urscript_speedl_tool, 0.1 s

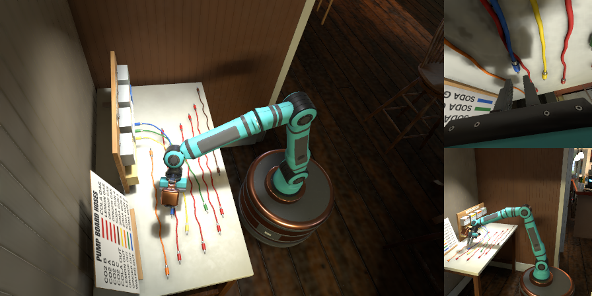R -73 1172 525, 1 81 -59, 100 0 1, 21. Camera 1229, 10 81 58, 99 -12 0

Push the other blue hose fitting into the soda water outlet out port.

speedl(in_tool([0.031, 0.001, 0.050, 0.01, -0.52, -0.01]), a=5)
rq_move(207)
